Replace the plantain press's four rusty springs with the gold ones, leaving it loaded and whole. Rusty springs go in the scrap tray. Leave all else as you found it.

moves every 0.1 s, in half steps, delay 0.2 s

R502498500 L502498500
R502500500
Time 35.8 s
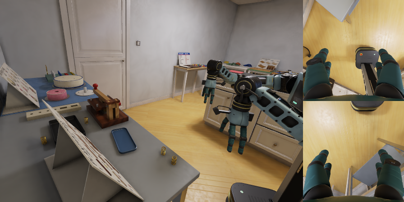C522 R603584485500600500480500402112t519434631i519566631m481566631r481434631e667558515 L589585376500600500521500598112t519566631i519434631m481434631r481566631e639560326

R498504500504500503500
R494512499509500508500
R486520498514500515500
R480528497521500522500e501520494
R473534493525498531500e503528492
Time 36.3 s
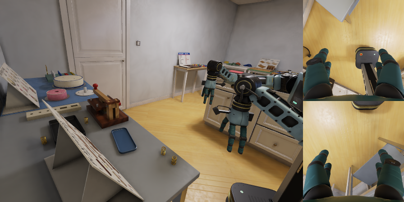C522 R602585485497600504479503402112t519434631i519566631m481566631r481434631e667559515 L589585376500600500521500598112t519566631i519434631m481434631r481566631e639560326

R466536488530496538500e504534490
R459534479535492547500e506534491
R457528466537488557500e508540489
R455518454536482565500e512546490
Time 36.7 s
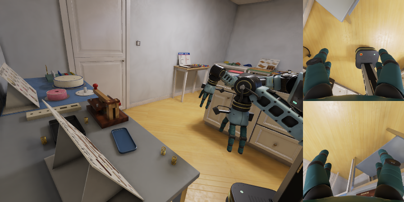C522 R597590484482597517479513403112t519434631i519566631m481566631r481434631e668562514 L589585376500600500521500598112t519566631i519434631m481434631r481566631e639560326

R454502448536476575500e519548495
R450478459536470585500e529540511
R452454473540462596500e542530529
R462428473541452602500
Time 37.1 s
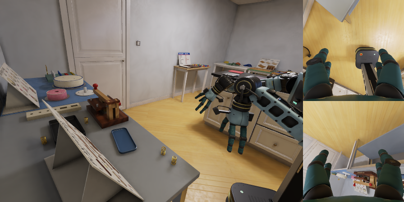C522 R588593478447578532482526405112t519434631i519566631m481566631r481434631e669569513 L589585375500600500521500598112t519566631i519434631m481434631r481566631e639560326

R467398444536438608500
R466368401525420604500e531484544
R470352365515406592500e512464535
R490356344513394575500e499448528
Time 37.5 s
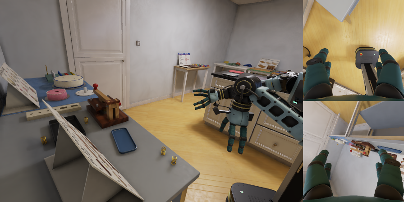C522 R579577469404522518492538408112t519434631i519566631m481566631r481434631e677572520 L589585376500600500521500598112t519566631i519434631m481434631r481566631e639560326

R520382335518386558500e498442526
R554424339529382542500e496440522
R580472355543384524500e499442520
R597522383558388508500
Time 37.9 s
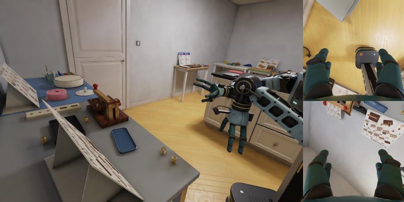C522 R578556445406489468524547415112t519434631i519566631m481566631r481434631e676566523 L589585376500600500521500598112t519566631i519434631m481434631r481566631e639560326

R605566421570398492500e505446519
R607602466581410479500e504446515
R601628515591426467500e507450515
R588638564599442458500e508450514
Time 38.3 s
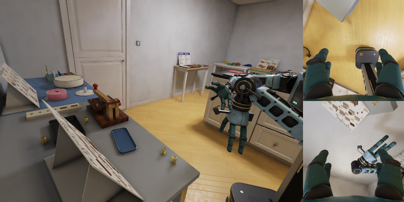C522 R596563424447509416564570467112t519434631i519566631m481566631r481434631e677554527 L589585376500600500521500598112t519566631i519434631m481434631r481566631e639560326

R572626600600458452500e499450504
R552588612596478448500e487446492
R531538605589498444500e472442477
R512494593582516447500e460436463
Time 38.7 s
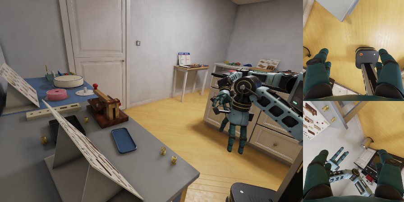C522 R608583433476556421579558517112t519434631i519566631m481566631r481434631e678548529 L589585376500600500521500598112t519566631i519434631m481434631r481566631e639560326

R504462586577530452500e459432456
R501446579572536462500e465438457
R501438575566540471500e469446458
R504436570561540478500e474452461
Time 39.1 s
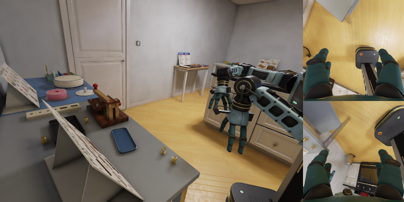C522 R611584449493589455593522529112t519434631i519566631m481566631r481434631e674539525 L589585376500600500521500598112t519566631i519434631m481434631r481566631e639560326

R506438560551538484500e478456464
R506444550542534489500e483462469
R506454538534528494500e488470476
R505466527525520496500
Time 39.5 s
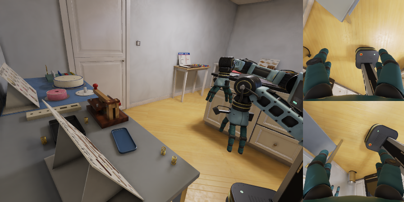C522 R611575461498599486599504511112t519434631i519566631m481566631r481434631e670531519 L589585376500600500521500598112t519566631i519434631m481434631r481566631e639560326

R505478517
hold
R503494505502502498500
R502498500
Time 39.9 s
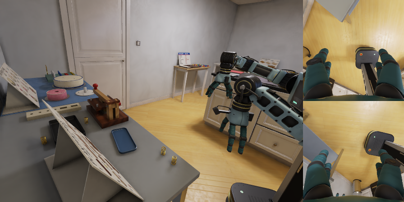C522 R612570466500600499600500501112t519434631i519566631m481566631r481434631e669527517 L589585376500600500521500598112t519566631i519434631m481434631r481566631e639560326

hold
hold
hold
hold
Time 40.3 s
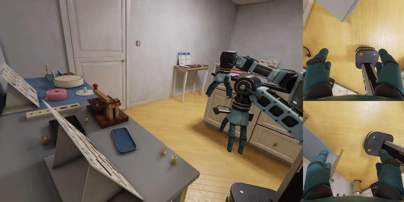C522 R612569466500600500600500500112t519434631i519566631m481566631r481434631e669526516 L589585376500600500521500598112t519566631i519434631m481434631r481566631e639560326

R504498501
R506498501
hold
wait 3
L502500500500502500500
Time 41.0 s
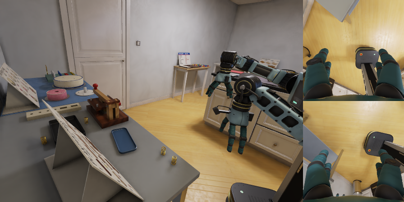C522 R612569466500600500600500500112t519434631i519566631m481566631r481434631e669526516 L589585376500600500521500598112t519566631i519434631m481434631r481566631e639560326

L502504500504506503500
L500510502507514505500
L495514503513522508500
L493520503516532513500
L491524505519542518500
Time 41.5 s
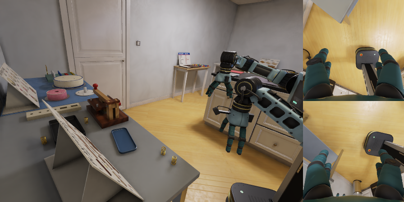C522 R612569466500600500600500500112t519434631i519566631m481566631r481434631e669526516 L589586376498600502525498597112t519566631i519434631m481434631r481566631e640561325

L491526505520552524500
L489524506523560530500
L487522506522568540500
L485514507522576550500
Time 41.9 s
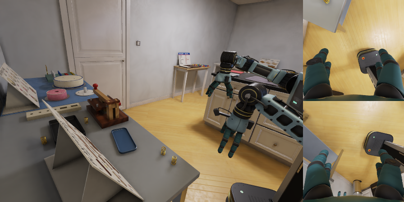C522 R612569466500600500600500500112t519434631i519566631m481566631r481434631e669526516 L587590377491599514548492587112t519566631i519434631m481434631r481566631e644563321

L484506509518582562500
L483492513512588573500
L480474521507592588500
L477450530500594608500
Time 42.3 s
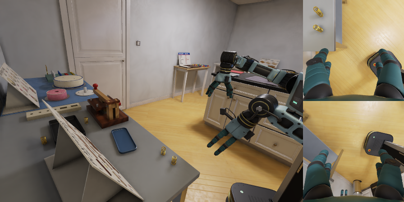C522 R612569466500600500600500500112t519434631i519566631m481566631r481434631e669526516 L583592379473591533581503558112t519566631i519434631m481434631r481566631e651565313

L473420542492592629500
L474386554487588648500
L485350564482580663500
L506314572482570677500
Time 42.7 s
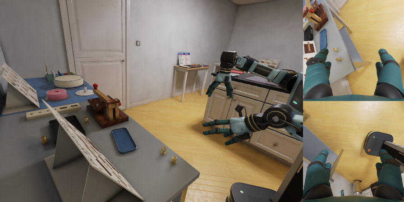C522 R612569466500600500600500500112t519434631i519566631m481566631r481434631e669526516 L578584384447566553582556512112t519566631i519434631m481434631r481566631e661563304

L537282577486558688500
L585254584496550698500
L645232590511548707500
L717230598525558707500
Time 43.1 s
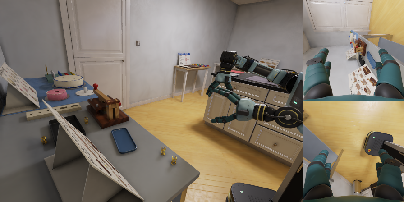C522 R612569466500600500600500500112t519434631i519566631m481566631r481434631e669526516 L578552396433510574497599484112t519566631i519434631m481434631r481566631e666560300

L775270598529572698500
L811340594520584682500
L817428581502590669500
L797512565481590659500
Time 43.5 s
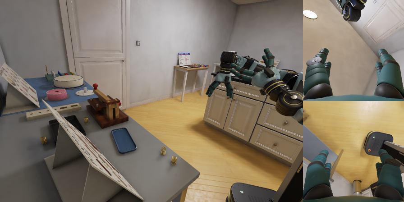C522 R612569466500600500600500500112t519434631i519566631m481566631r481434631e669526516 L613509412488449585408538510112t519566631i519434631m481434631r481566631e662561303

L758584546461584656500
L700636528446574651500
L634666511436560649500
L565674497429546644500
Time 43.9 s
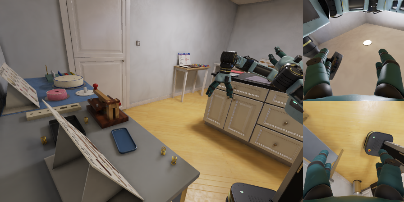C522 R612569466500600500600500500112t519434631i519566631m481566631r481434631e669526516 L662511422564482575426461554112t519566631i519434631m481434631r481566631e647555314

L505662485427530640500
L456636474428518634500e480384559
L422602468432506624500
L403564465440496615500
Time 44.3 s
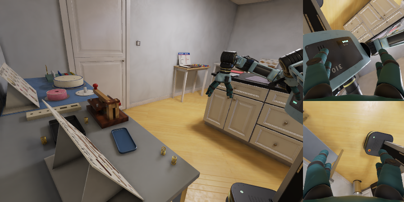C522 R612569466500600500600500500112t519434631i519566631m481566631r481434631e669526516 L673541422563561548483451586112t519566631i519434631m481434631r481566631e638540324

L396532466447490607500
L402506469455486596500
L414488471463486583500
L429476476472486568500
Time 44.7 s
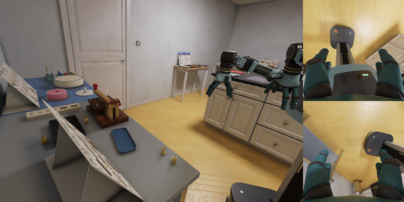C522 R612569466500600500600500500112t519434631i519566631m481566631r481434631e669526516 L656553415511597520505480598112t519566631i519434631m481434631r481566631e637524332

L445474480479488553500
L462478485485490538500
L479484492492494525500
hold
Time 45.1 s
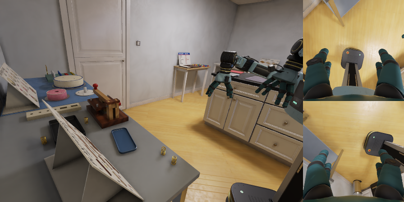C522 R612569466500600500600500500112t519434631i519566631m481566631r481434631e669526516 L643550411473596503502497600112t519566631i519434631m481434631r481566631e640514337

hold
hold
hold
hold
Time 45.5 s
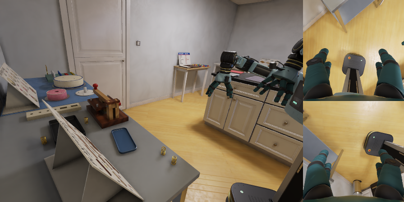C522 R612569466500600500600500500112t519434631i519566631m481566631r481434631e669526516 L641548410466594500500500600112t519566631i519434631m481434631r481566631e640511338

hold
L504500499
hold
hold
L504498499
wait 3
L486536520t500490500i500509500m500509500r500490500e503490509
L469572539t500488500i500512500m500512500r500488500e492498523
L456602555t500489500i500511500m500511500r500489500e479514539
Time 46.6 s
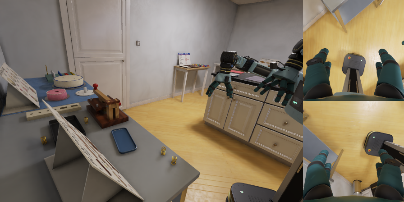C522 R612569466500600500600500500112t519434631i519566631m481566631r481434631e669526516 L641548410466594500500500600112t519566631i519434631m481434631r481566631e641511338

L453608559t500489500i500511500m500511500r500489500
L461592550t500489500i500511500m500511500r500489500
L472570536t500489500i500511500m500511500r500489500
L486540522t500489500i500511500m500511500r500489500
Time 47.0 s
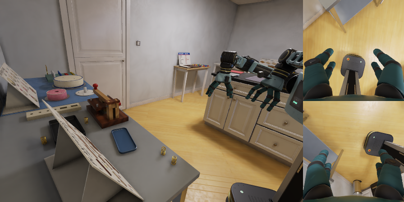C522 R612569466500600500600500500112t519434631i519566631m481566631r481434631e669526516 L635562417466594499500501600089t519552631i519447631m481447631r481553631e638512343

Lt500489500i500511500m500511500r500489500
Lt500490500i500511500m500511500r500489500
Lt500495500i500509500m500509500r500495500
L500500498t500497500i500505500m500505500r500495500
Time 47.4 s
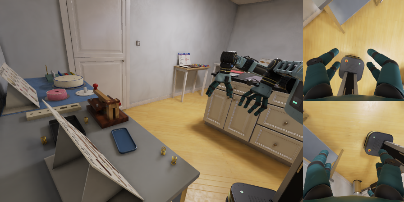C522 R612569466500600500600500500112t519434631i519566631m481566631r481434631e669526516 L631571422466594500500500600062t519538631i519460632m481460632r481540632e635516348

Lt500497499i500503499m500503499r500496499
Lt500498500 B501499501
Lt500495499i500508499m500508499r500493499 B504497502
Lt500501500i500501500m500501500r500499500 B508494505
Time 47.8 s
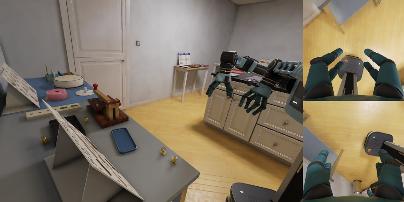C522 R612569466500600500600500500112t519434631i519566631m481566631r481434631e669526516 L631571422466594500500500600048t519532631i519468631m481468631r481533631e635516348

Lt500501500 B513490508
B518486510
B523483512
Li500499500m500499500 B527480515
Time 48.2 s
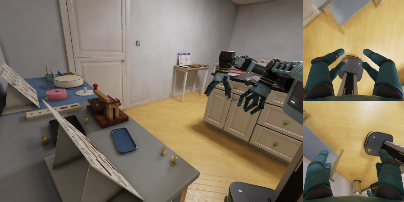C522 R609569467500600500600500502112t519434631i519566631m481566631r481434631e665526518 L629571424466594500499500600043t519530631i519471631m481471631r481530631e634516349

B532477518
B536474520
B539472522
B542469524
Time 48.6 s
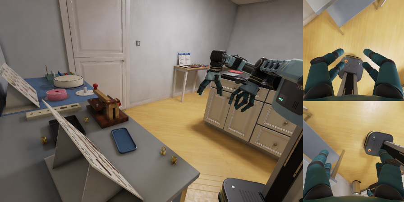C522 R598569473500600500600500506112t519434631i519566631m481566631r481434631e651526526 L619571430466594498494500600045t519531631i519469631m481469631r481531631e627516356

B546467526
B550465528
B553463530
B555460531
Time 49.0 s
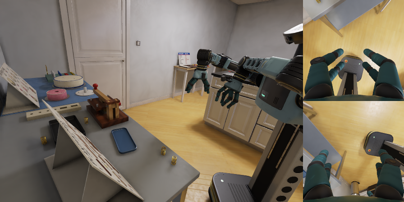C522 R579569479500600500599500513112t519434631i519566631m481566631r481434631e629526536 L604571438466594496487500599045t519531631i519469631m481469631r481531631e617516365

B557459532
B559458533
B560457534
B561456535
